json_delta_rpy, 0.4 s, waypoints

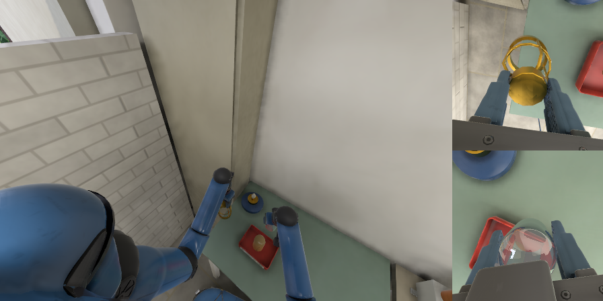R 495 -59 161, 32 9 -94, 29 -96 1, 57. L 484 187 196, 5 0 -100, -26 -96 -2, 42. Base. Camera 108 30 927, 69 27 -68, 36 -93 0

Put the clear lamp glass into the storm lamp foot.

{"right": {"position": {"x": 129.2, "y": 101.7, "z": 5.8}, "rotation": {"roll": 0.5, "pitch": -0.5, "yaw": 7.5}, "grip": 0.56}, "left": {"position": {"x": -0.2, "y": 0.0, "z": 0.7}, "grip": 0.35}}
